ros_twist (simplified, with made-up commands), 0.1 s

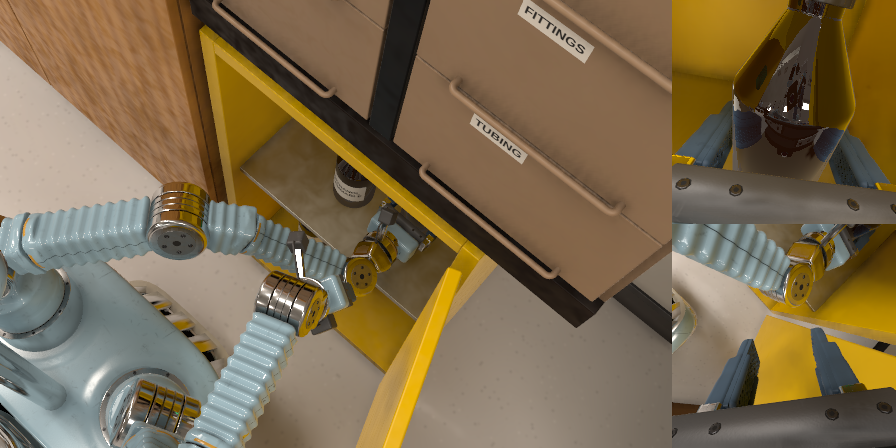R 374 -288 264, 41 -3 -91, 79 -48 37, 52. L 683 -271 91, 99 -3 -16, -3 -100 0, 83. Camera 67 -477 1509, 30 20 -93, 66 -75 6

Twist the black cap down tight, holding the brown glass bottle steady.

right_twist: {linear: {x: 0.000, y: 0.000, z: 0.000}, angular: {x: 0.00, y: 0.00, z: 0.00}}
right_gripper: {position: 0.052}
left_twist: {linear: {x: 0.000, y: 0.000, z: 0.000}, angular: {x: 0.00, y: 0.00, z: 0.00}}
left_gripper: {position: 0.094}
